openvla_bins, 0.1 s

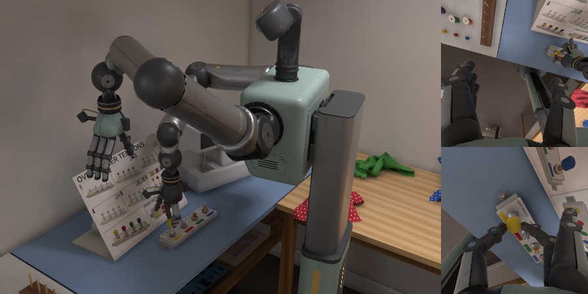R -165 246 1713, -2 90 43, -45 -39 80, 21, tips 0 -22 145, 23 87 141, 0 18 146, -23 88 141. L -281 39 1345, -2 90 43, 41 -39 83, 126, tips 0 76 145, 23 -74 147, 0 -74 147, -23 -74 147. Base. Camera 1047, 2 -90 -43

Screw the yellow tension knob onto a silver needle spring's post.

128 129 129 128 128 128 13 128 128 128 128 128 128 128 128 128 128 128 128 128 128 128 128 128 128 255 128 128 128 128 128 128 128 128 128 128 128 128 128 128 128
